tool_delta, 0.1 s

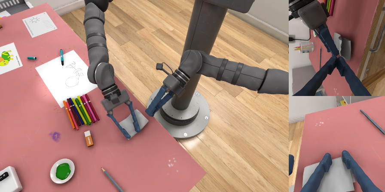R -43 675 284, 44 64 -63, -82 1 -57, 28. L 27 632 347, -63 56 -54, 44 83 34, 0. Camera 696, 1 83 56, 100 -1 0

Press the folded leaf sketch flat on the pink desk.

R497500501500500500501 L495497503492501498501
